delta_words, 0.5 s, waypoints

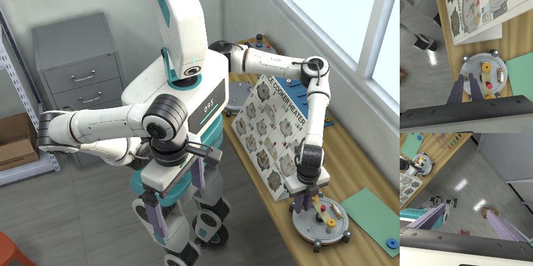R -87 749 507, 0 100 0, -54 0 -84, 128. L 261 1202 790, 0 100 0, 94 0 33, 18. Base. Camera 1299, -4 72 69, 100 6 0

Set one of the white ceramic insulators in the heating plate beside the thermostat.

R right 0 L right 1 down 11 tipaway 0 close 4 B500500500
